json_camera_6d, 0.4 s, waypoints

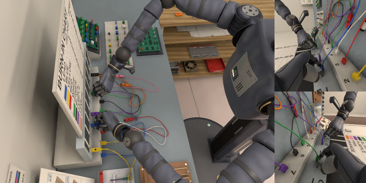R -199 4 1011, -81 42 41, 12 80 -59, 1, tips 18 36 124, 18 59 125, 7 45 63, -10 43 56, -22 42 51. L -175 142 928, -84 28 46, 5 89 -45, 0, tips 15 -36 124, 17 -58 126, 7 -45 63, -10 -43 56, -21 -42 51. Base. Camera 992, 2 -53 -85
{"right": {"position": [-0.199, 0.004, 1.011], "rotation": [0.575, 0.424, 0.699, 0.123, 0.800, -0.587], "gripper": 0.001, "thumb": [0.018, 0.036, 0.124], "index": [0.018, 0.059, 0.125], "middle": [0.007, 0.045, 0.063], "ring": [-0.010, 0.043, 0.056], "little": [-0.022, 0.042, 0.051]}, "left": {"position": [-0.175, 0.142, 0.928], "rotation": [0.535, 0.360, 0.764, 0.047, 0.890, -0.453], "gripper": 0.000, "thumb": [0.015, -0.036, 0.124], "index": [0.017, -0.058, 0.126], "middle": [0.007, -0.045, 0.063], "ring": [-0.010, -0.043, 0.056], "little": [-0.021, -0.042, 0.051]}, "base": [0.000, 0.000, 0.000]}

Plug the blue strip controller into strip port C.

{"right": {"position": [-0.202, 0.005, 1.012], "rotation": [0.573, 0.427, 0.700, 0.121, 0.801, -0.587], "gripper": 0.000, "thumb": [0.019, 0.042, 0.122], "index": [0.018, 0.052, 0.123], "middle": [0.007, 0.045, 0.063], "ring": [-0.010, 0.044, 0.055], "little": [-0.022, 0.042, 0.052]}, "left": {"position": [-0.178, 0.143, 0.929], "rotation": [0.534, 0.361, 0.765, 0.049, 0.890, -0.454], "gripper": 0.000, "thumb": [0.015, -0.042, 0.122], "index": [0.018, -0.051, 0.124], "middle": [0.007, -0.045, 0.064], "ring": [-0.010, -0.043, 0.056], "little": [-0.021, -0.042, 0.051]}, "base": [0.000, 0.000, 0.000]}
